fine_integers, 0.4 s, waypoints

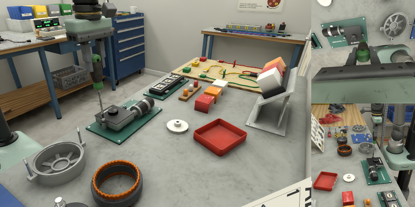R 335 315 233, 0 0 -100, -3 -100 0, 31. Base. Camera 784 -44 415, -50 72 -48, 82 57 0
33537,31509,23259,31405,-537,-4,3098,0,0,0

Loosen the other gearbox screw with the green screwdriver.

33390,31417,23223,28077,-14097,-8,2155,2,16,0
